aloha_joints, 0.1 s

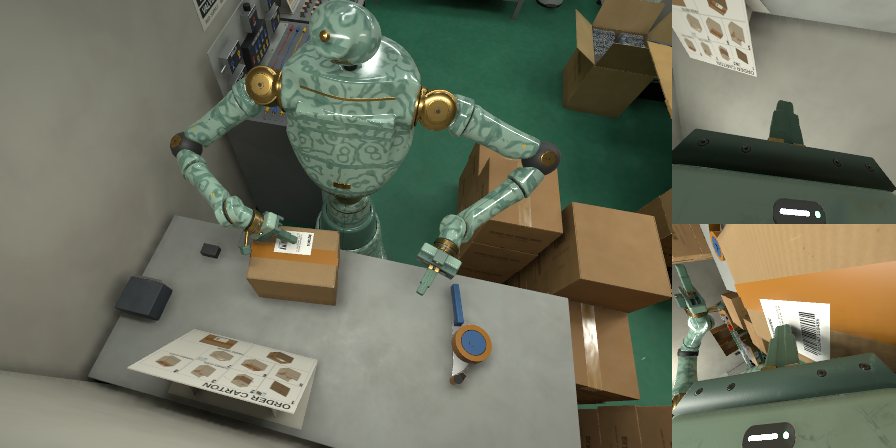R joints 49 54 -61 114 -98 68 18, 373 -108 204, -7 75 -66, 8 -66 -75, 0. L joints 39 78 -75 123 -49 -37 135, 469 286 240, 92 -37 -15, 37 93 0, 0. Torso joints 447. Base. Camera 803 134 1148, -47 -11 -87, -20 98 -2
[0.683, 1.368, -1.317, 2.143, -0.851, -0.643, 2.354, 0.00, 0.847, 0.942, -1.064, 1.992, -1.711, 1.184, 0.318, 0.00, 0.447, 0.000, 0.000, 0.000]

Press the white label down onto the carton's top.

[0.683, 1.370, -1.316, 2.144, -0.853, -0.643, 2.357, 0.00, 0.872, 0.923, -1.068, 2.016, -1.742, 1.196, 0.377, 0.00, 0.447, 0.000, 0.000, 0.000]
